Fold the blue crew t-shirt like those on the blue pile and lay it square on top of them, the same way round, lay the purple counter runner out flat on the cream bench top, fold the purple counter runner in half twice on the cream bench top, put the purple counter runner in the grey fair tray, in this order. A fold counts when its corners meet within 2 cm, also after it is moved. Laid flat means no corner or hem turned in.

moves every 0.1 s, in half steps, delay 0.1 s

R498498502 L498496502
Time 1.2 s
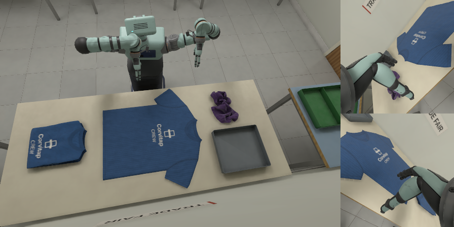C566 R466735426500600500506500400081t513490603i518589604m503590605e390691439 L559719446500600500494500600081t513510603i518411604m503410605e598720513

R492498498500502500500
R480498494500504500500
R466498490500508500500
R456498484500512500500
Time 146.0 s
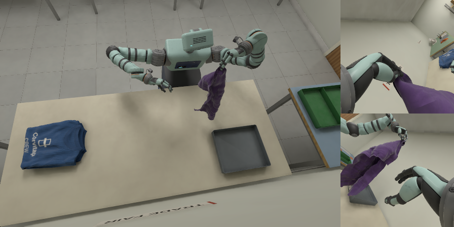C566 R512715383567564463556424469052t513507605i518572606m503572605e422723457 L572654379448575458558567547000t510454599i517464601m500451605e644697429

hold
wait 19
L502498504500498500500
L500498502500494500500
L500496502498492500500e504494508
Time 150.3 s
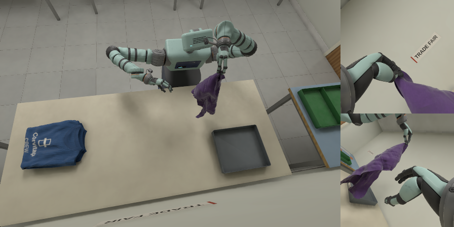C566 R512715383567564463556424469053t513507605i518572606m503572605e422723457 L568653371498572431504569572000t511454599i517464601m500451605e630680438

L496496494498474500500
L496496494498474500500e454498490
L496496496498474500500e452502486
L496498496500476500500
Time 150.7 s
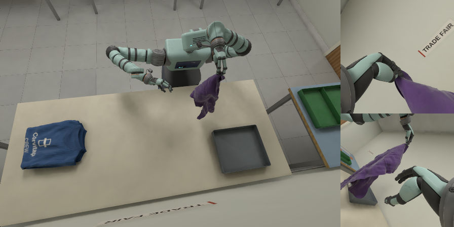C566 R512715383567564463556424469053t513507605i518572606m503572605e422723457 L567653369512571431489570571000t511453599i517464601m500452605e620679437

L496498496500478500500
L498496496498480500500
L498496496498482500500e462506492
L498496498498484500500
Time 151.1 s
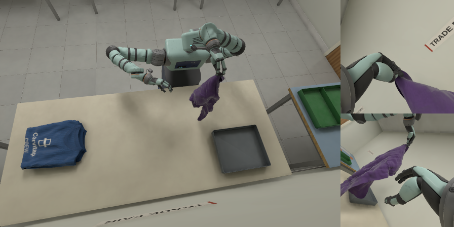C566 R512715383567564463556424469053t513507605i518572606m503572605e422723457 L566653367523571434477570568000t511453599i517464601m500452605e611678436

L500498498498486500500e468510492
L500498500498488500500
L500498500500490500500
L500496502500492500500
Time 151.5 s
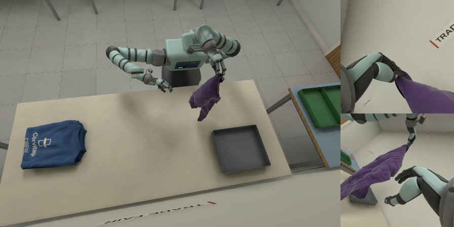C566 R512715382567564463556424469053t513507605i518572606m503572605e422723457 L566653366530571436470570564000t511453599i517464601m500452605e603679435

L502496502500494500500
hold
hold
hold
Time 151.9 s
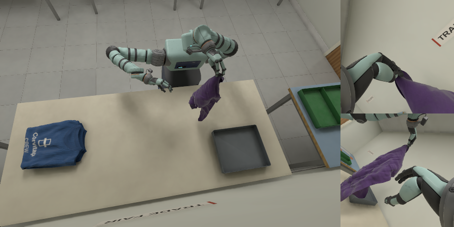C566 R512715383567564463556424469053t513507605i518572606m503572605e422723457 L566653366532571437468570564000t511453599i517464601m500452605e601679436

hold
hold
L504498504
hold
L504498504
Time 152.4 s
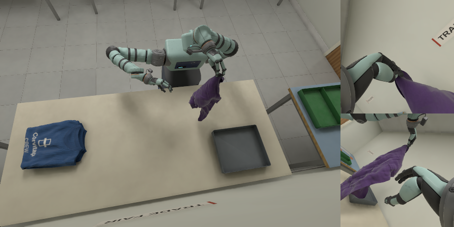C566 R512715383567564463556424469053t513507605i518572606m503572605e422723457 L566653366532571437468570564000t511453599i517464601m500452605e601679436

hold
hold
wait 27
R506498504502500500500
R512504508506498502500
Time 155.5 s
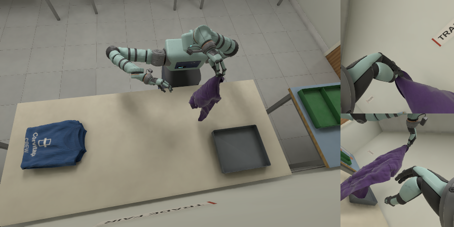C566 R513715383567565463556424468053t513507605i518572606m503572605e422723457 L566653366532571437468570564000t511453599i517464601m500452605e601679436

R520512512512494506500
R528520516520492510500
R536528520528492514500
R540536522532492518500
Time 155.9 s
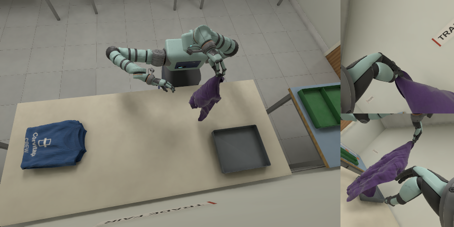C566 R518721386563574477563433461053t513507605i518572606m503572605e423720453 L566653366532571437468570564000t511453599i517464601m500452605e601679436

R540544524536496520500
R540550524542502522500
R538554522544506524500
R536554518542512524500e522490442
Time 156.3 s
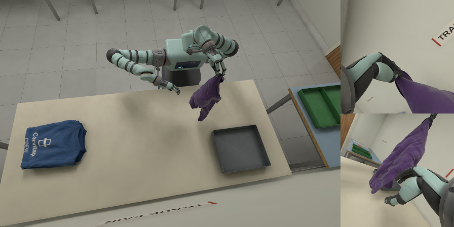C566 R526733391550587501572459444053t513507605i518572606m503572605e427716443 L566653366532571437468570564000t511453599i517464601m500452605e601679436

R534552512540522522500e524500438
R532548504536530518500e526506438
R530542498532536514500e526514438
R530534492526540508500e526522438
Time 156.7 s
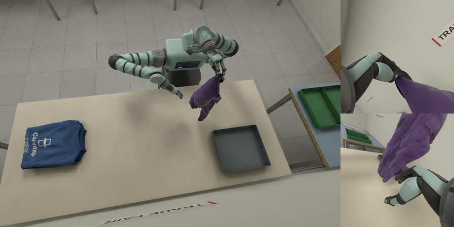C566 R532744393539591517562488423053t513507605i518572606m503572605e432718430 L566653366532571437468570564000t511453599i517464601m500452605e601679436

R530522486520544500500e528526442
R530512480516546492500e522532448
R528506478512546484500e522536454
R526496478510544480500e520536460 Le498500498
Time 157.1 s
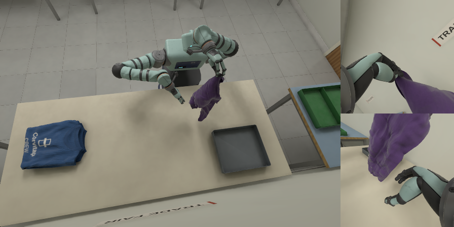C566 R539748388549586514533497405053t513507605i518572606m503572605e438724419 L566653366531571437468570564000t511453599i517464601m500452605e601679436

R522490478508540476500e520538466
R518486480506536474500e516538472
R514486484504530476500e512530480
R510488486502524480500e510526484
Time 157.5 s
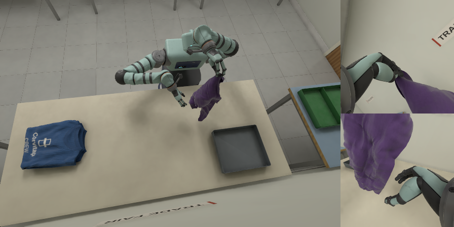C566 R543746383566575503506499400053t513507605i518572606m503572605e441731413 L566653366531571437468570564000t511453599i517464601m500452605e601679436

R506488492502516486500e506518490
R504494498502508494500e506512492
R504496502500502498500
hold
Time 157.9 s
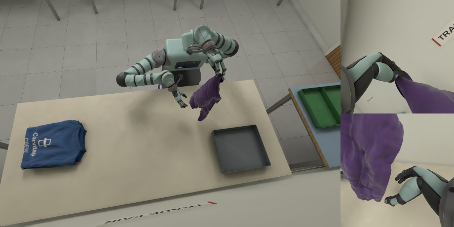C566 R544745381571571499498500400053t513507605i518572606m503572605e442733412 L566653366531571437468570564000t511453599i517464601m500452605e602679436

hold
R502496502
hold
R502498502
R502502502500500498500
R504508502500498494500t500501500
R506514500500496490500t500505500i500498500m500498500
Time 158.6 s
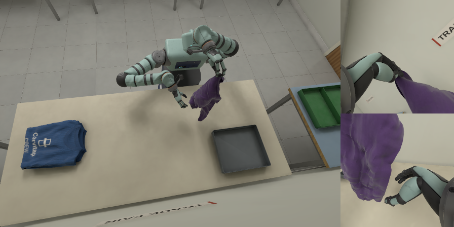C566 R544746381572570499498500400053t513507605i518572606m503572605e441735412 L566653366531571437468570564000t511453599i517464601m500452605e602679436

R506518500500494488500t500499500i500501500m500499500
R508522500500494486500t500505500i500497500m500498500
R508524498500494484500t500499500i500499500m500499500
R508524498500492484500
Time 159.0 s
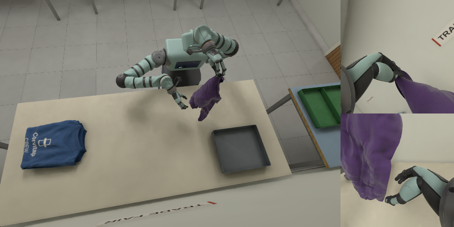C566 R546750380578562502503501400048t513510605i518570606m503571605e439742414 L566653366531571437468570564000t511453599i517464601m500452605e602679436

R508524500500492484500
R508524500500494484500t500499500
R510524500500494484500t500501500
R514524500502494484500t500505500i500497500m500498500
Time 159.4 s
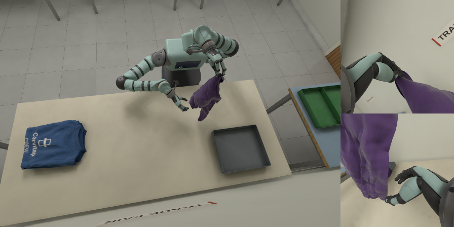C566 R547756380585552507508500400049t513508605i518570606m503570605e437751416 L566653366531571437468570564000t511453599i517464601m500452605e602679436

R520524502500494488500t500500499i500500499m500499500
R528522504500496494500t500499500
R536518506t500498500i500501500
R542518508
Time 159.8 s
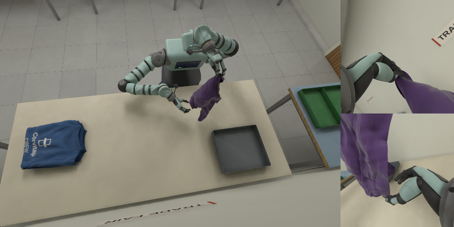C566 R552761380588546511512500401048t513509604i518569605m503569605e442760414 L566653366532571437468570564000t511453599i517464601m500452605e602679436

R544516508
R542516508
R536514508
R528510506
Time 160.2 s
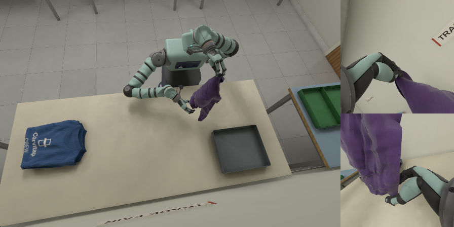C566 R561766381588546511512500401048t513509605i518569605m503569605e450767409 L566653366531571437468570564000t511453599i517464601m500452605e602679436

R518504504
R510500504
hold
hold
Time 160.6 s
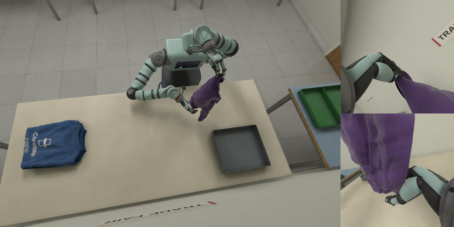C566 R564767382588546511512500401048t513509605i518569605m503569605e453769408 L566653366532571437468570564000t511453599i517464601m500452605e601679436

Rt500501500i500499500m500499500
Rt500502500
Rt500508500i500495500m500497500
Rt500502500i500498500m500498500
Rt500506499i500496499m500497499
Rt500499500i500499500m500499500
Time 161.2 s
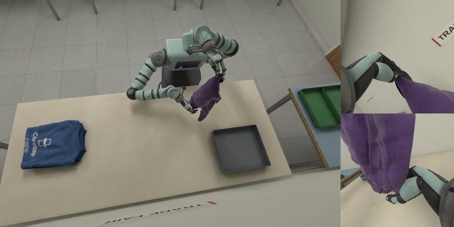C566 R564767382588546511512500401040t513514604i518566605m504567605e453769408 L566653366531571437468570564000t511453599i517464601m500452605e601679436

Rt500502500i500498500m500499500
Rt500508499i500494500m500497500
Rt500502500i500498500m500497500
Rm500499500
Rt500504500i500497500m500498500
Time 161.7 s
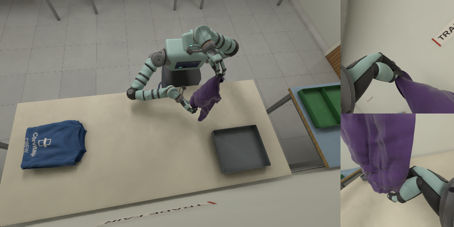C566 R564767382588546511512500401032t513518604i518562605m504564605e453769408 L566653366531571437468570564000t511453599i517464601m500452605e601679436

Rt500502500i500497500m500497500
Rt500503500i500496500m500495500
Rm500496500
Rt500505499i500497499m500499500
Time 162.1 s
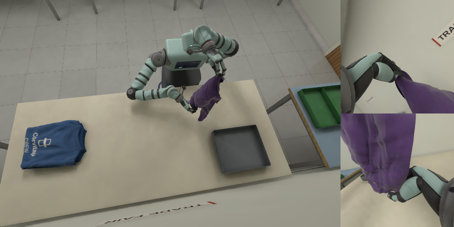C566 R564767382588546511512500401027t513520604i518559605m504561605e453769408 L566653366531571437468570564000t511453599i517464601m500452605e601679436

Rt500499500i501500500
Rt500502500i500499500m500499500
Rt500498500i500502500m500500501
Rt500500501i500499500m500498500
Rt500506499i500496499m500498499
Rt500499500i500501500m500499499
Rt500499500i500500501m500499500
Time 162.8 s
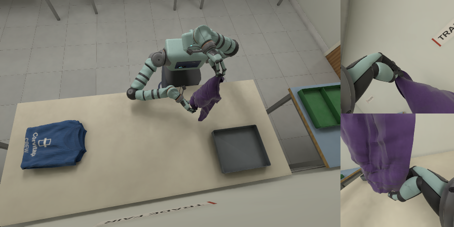C566 R564767382588546511512500401020t513524604i518555604m504557605e453769408 L566653366531571437468570564000t511453599i517464601m500452605e601679436

Rt500506499i500498500m500498500
Rt501514496i500492498m500496499
Rt500500501i500499500m500498500
Rt500501500i500498500
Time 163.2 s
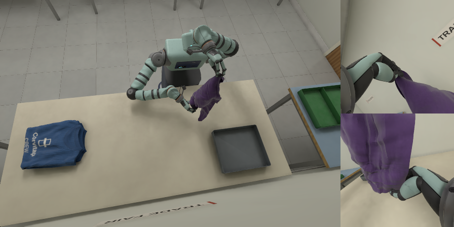C566 R564767382588546511512500401009t513531602i518552604m504555604e453769408 L566653366531571437468570564000t511453599i517464601m500452605e601679436

Rt500494502i500503501m500501501
Rt500497501i500500501m500499501
Rt500504499i500498500m500499500
Rt500501500i500498500m500497500
Rt500504499i500497499m500498499
Rt500498501i500501500m500499500
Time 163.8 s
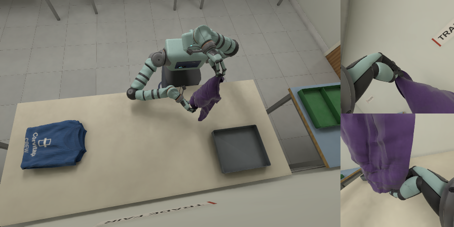C566 R564767382588546511512500401011t513528604i518551605m504552605e453769408 L566653366531571437468570564000t511453599i517464601m500452605e601679436

Rt500500501i500499500m500498500
Rt500505499i500497500m500498500
Rt500502500i500498500m500498500
Rt500503499
Rt500498501i500501501
Rt500503500i500497500m500496500
Ri500496500
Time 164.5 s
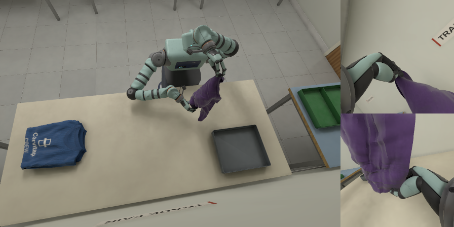C566 R564767382588546511512500401007t513531604i518550605m504550605e453769408 L566653366531571437468570564000t511453599i517464601m500452605e601679436

Rt500504500i500495500m500495500
Rt500503500i500495500m500495500
Rt500503500i500495499m500495500
Rt500504500i500494499m500495500
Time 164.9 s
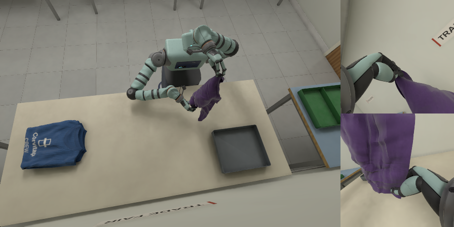C566 R564767382588546511512500401000t513534605i518545606m504544605e453769408 L566653366531571437468570564000t511453599i517464601m500452605e601679436

Rt500505500i500494499m500495500
Rt500507499i499494498m500495499
Rt500509497i499494498m500497498
Rt501517494i498490496m500494497
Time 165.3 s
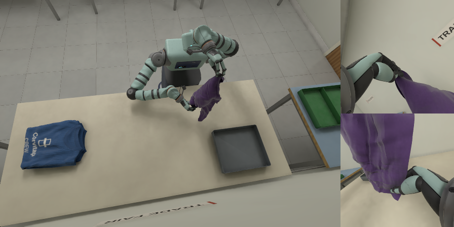C566 R564767382588546511512500401000t513533606i518543606m503541606e453769408 L566653366531571437468570564000t511453599i517464601m500452605e601679436

Rt502523490i498485493m501492495
hold
hold
hold
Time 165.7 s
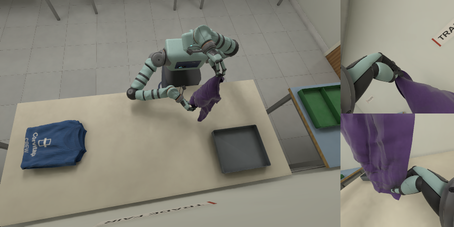C566 R564767382588546511512500401000t512535605i517543606m505541606e453769408 L566653366531571437468570564000t511453599i517464601m500452605e601679436

hold
hold
hold
hold
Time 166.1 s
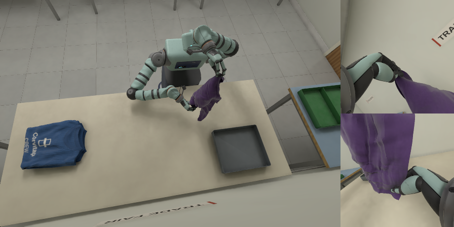C566 R564767382588546511512500401000t512535605i517543606m505541606e453769408 L566653366531571437468570564000t511453599i517464601m500452605e601679436

hold
hold
hold
hold
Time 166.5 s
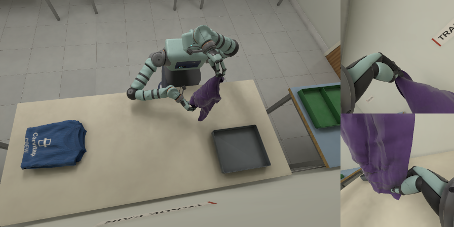C566 R564767382588546511512500401000t512535605i517543606m505541606e453769408 L566653366531571437468570564000t511453599i517464601m500452605e601679436

hold
R498492502500500502500 L508500506
R492488500498500504500 L514502506
R490484498498500508500 L520504506502504500500
R488482498498500510500 L524508508
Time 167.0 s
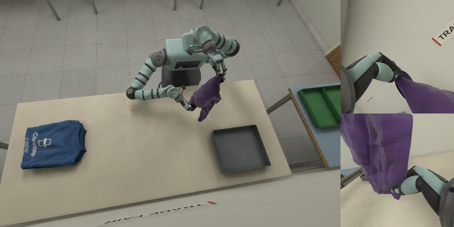C566 R563766381588547510512500401000t512535605i517543606m505541606e452768408 L567653366532571437468570564000t511453599i517464601m500452605e603679435

R484478498498500512500 L528510510504506502500
R480474498498500516500 L532512510504506502500
R476470496498500518500 L538514512504508502500
R474466494498500518500 L542516512506508502500
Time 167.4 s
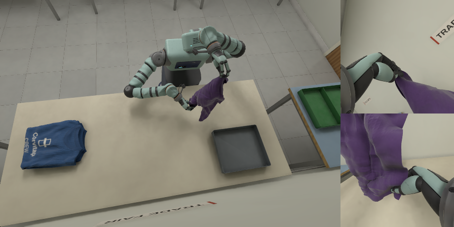C566 R558762380582557510512500401000t513535605i517543606m505541606e448755407 L574657368528573437471569567000t511453599i517464601m500452605e616680434

R472462494498500522500 L548520512506508502500
R468460494498500524500 L550520514506510502500
R468458494498500524500 L552520514506510502500
R470456492498500524500 L552520512506510502500
